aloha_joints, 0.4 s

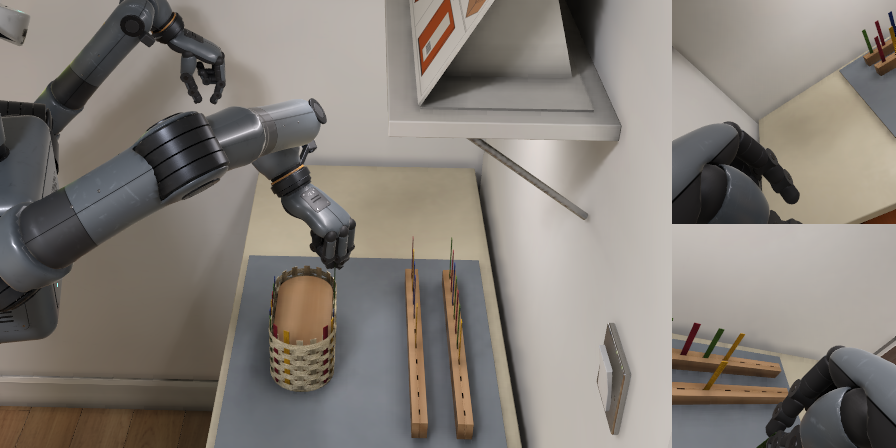R joints 122 38 -109 90 -90 85 -60, 553 -34 213, 6 -2 -100, 65 -76 5, 0, tips 17 41 123, 24 52 124, 6 45 64, -14 43 57. L joints -12 57 51 133 75 -102 14, 385 469 281, 0 0 -100, -100 0 0, 5, tips 17 -32 124, 25 -61 125, 6 -44 75, -13 -40 67. Torso joints 591. Base. Camera 332 -1339 1134, 14 83 -54, 99 -17 0
[-0.210, 0.990, 0.888, 2.327, 1.307, -1.780, 0.238, 0.05, 0.017, -0.032, 0.124, 0.025, -0.061, 0.125, 0.006, -0.044, 0.075, -0.013, -0.040, 0.067, 2.129, 0.666, -1.903, 1.575, -1.570, 1.480, -1.056, 0.00, 0.017, 0.041, 0.123, 0.024, 0.052, 0.124, 0.006, 0.045, 0.064, -0.014, 0.043, 0.057, 0.591, 0.000, 0.000, 0.000]

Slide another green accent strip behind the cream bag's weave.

[-0.209, 0.991, 0.887, 2.326, 1.307, -1.780, 0.238, 0.04, 0.017, -0.032, 0.124, 0.025, -0.062, 0.125, 0.006, -0.044, 0.075, -0.013, -0.040, 0.066, 2.114, 0.655, -1.909, 1.575, -1.580, 1.469, -1.041, 0.00, 0.020, 0.049, 0.121, 0.023, 0.044, 0.121, 0.006, 0.045, 0.063, -0.013, 0.043, 0.057, 0.591, 0.000, 0.000, 0.000]
